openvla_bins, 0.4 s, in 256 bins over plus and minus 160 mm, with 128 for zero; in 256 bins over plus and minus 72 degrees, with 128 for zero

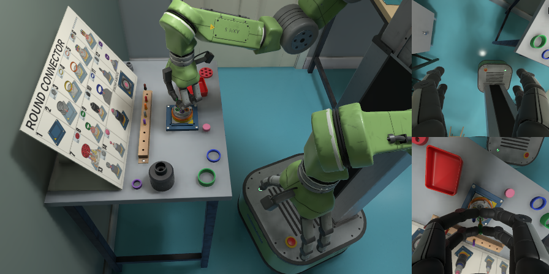R -65 -104 898, -4 58 81, 55 69 -47, 0, tips 18 -8 130, 18 6 130, -18 9 131, -18 -10 131. L 163 148 608, -4 58 81, -40 -75 52, 126, tips 18 74 147, 18 -74 147, -18 -74 147, -18 74 147. Base. Camera 749, 4 -58 -81

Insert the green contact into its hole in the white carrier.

128 129 129 128 128 129 0 128 128 128 128 128 128 128 128 128 128 128 128 128 128 128 128 128 128 255 128 128 128 128 128 128 128 128 128 128 128 128 128 128 128
